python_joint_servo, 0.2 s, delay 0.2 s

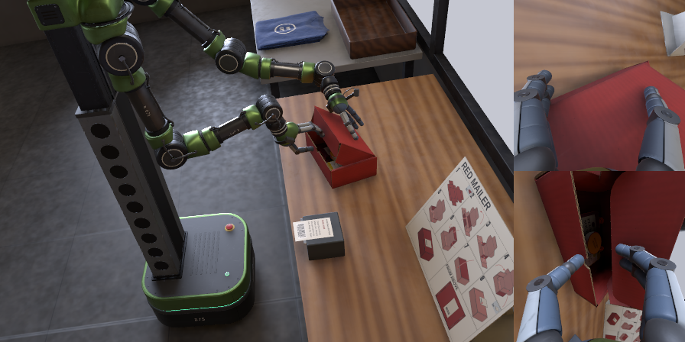R joints -18 0 102 -1 -87 2, 580 -65 110, 78 22 -58, 56 16 81, 48, tips 0 -31 146, 12 31 146, -12 37 147. L joints -8 33 47 71 -65 55, 734 -18 102, 47 -42 -78, -20 -91 37, 126, tips 0 76 145, 12 -74 146, -12 -75 146. Torso joints 677. Base. Camera 544 -1429 1235, -10 74 -67, 99 0 -15
right.servo_j([-0.316, 0.003, 1.777, -0.016, -1.527, 0.041])
right.gripper.move(0.048)
right.move_thumb(0.000, -0.031, 0.146)
right.move_index(0.012, 0.031, 0.146)
right.move_middle(-0.012, 0.037, 0.147)
left.servo_j([-0.144, 0.575, 0.826, 1.247, -1.140, 0.965])
left.gripper.move(0.126)
left.move_thumb(0.000, 0.076, 0.145)
left.move_index(0.012, -0.074, 0.146)
left.move_middle(-0.012, -0.075, 0.146)
torso.move(0.677)
base.move(0.000, 0.000, 0.000)

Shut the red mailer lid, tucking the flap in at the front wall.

right.servo_j([-0.312, -0.039, 1.747, -0.011, -1.424, 0.026])
right.gripper.move(0.049)
right.move_index(0.012, 0.030, 0.146)
right.move_middle(-0.012, 0.039, 0.147)
left.servo_j([-0.153, 0.554, 0.852, 1.207, -1.140, 0.899])
left.move_thumb(0.000, 0.074, 0.146)
left.move_middle(-0.012, -0.074, 0.146)
